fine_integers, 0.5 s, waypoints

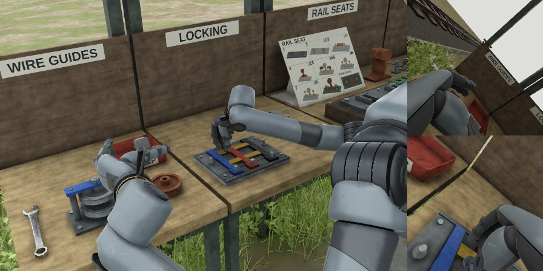R 672 -81 51, 0 -3 -100, 96 -27 1, 23, tips 17 26 123, 25 65 125, 6 67 124, -13 42 56. L 457 386 308, 48 -87 -11, -87 -49 10, 96, tips 17 13 122, 29 -106 123, 6 -107 125, -18 -107 121. Base. Camera -129 744 663, 66 -61 -44, -70 -71 -6
67236,-8056,5145,24829,18856,-356,2319,1661,2608,12333,2514,6497,12474,560,6657,12424,-1346,4171,5638,45700,38588,30777,16902,-8892,14366,9600,1683,1263,12196,2905,-10595,12350,560,-10687,12460,-1800,-10704,12098,0,0,0

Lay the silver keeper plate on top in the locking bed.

67204,-16117,8556,23936,18472,-2103,4420,1662,1587,12334,2617,7675,12474,560,7687,12423,-1322,4049,6622,45695,38575,30789,16903,-8897,14367,9600,1683,1261,12196,2905,-10594,12350,560,-10686,12460,-1800,-10704,12098,-2,-1,2
